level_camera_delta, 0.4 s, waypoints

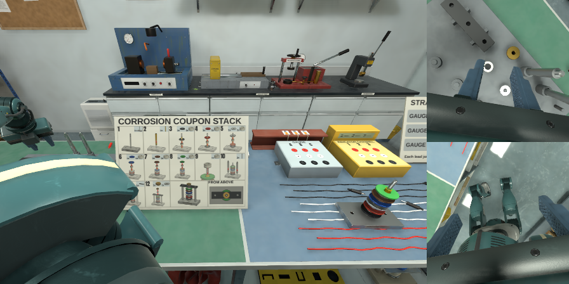R 292 51 55, 0 100 0, 72 0 -69, 110. L -640 373 532, -30 87 39, 80 1 59, 38. Base. Head 44 34. Camera 501, 0 56 83, 100 0 0

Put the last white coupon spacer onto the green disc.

R500500500 L482569499500496500500 B500500500
